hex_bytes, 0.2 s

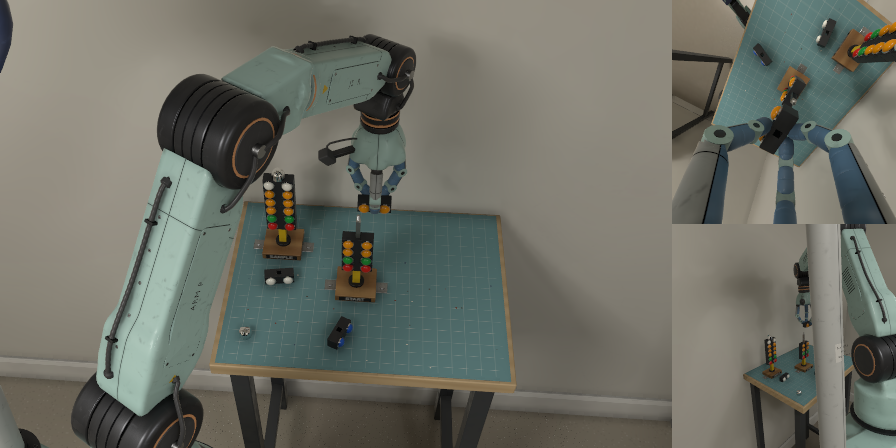R 66 898 852, 0 100 -8, 7 8 99, 16, tips 0 -24 147, 10 8 144, -8 8 144. Base. Camera 1149, 0 75 66, 100 0 0

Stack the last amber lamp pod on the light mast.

8AF82C872828823818FE6800800800800800800800800800800800800
